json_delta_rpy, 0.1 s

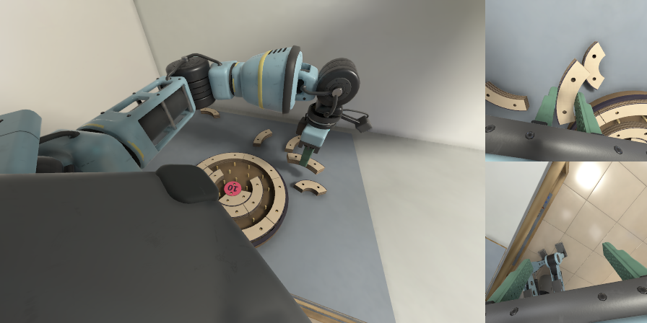R 376 -327 180, 0 0 -100, -17 -99 0, 110. L 546 207 80, 1 0 -100, -94 -33 -1, 28. Base. Head 52 47. Camera 204 63 411, 42 54 -73, 79 -62 0

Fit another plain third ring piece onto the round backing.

{"left": {"position": {"x": -16.0, "y": -1.6, "z": -0.4}, "rotation": {"roll": 0.2, "pitch": -0.1, "yaw": -7.6}, "grip": 0.22}}
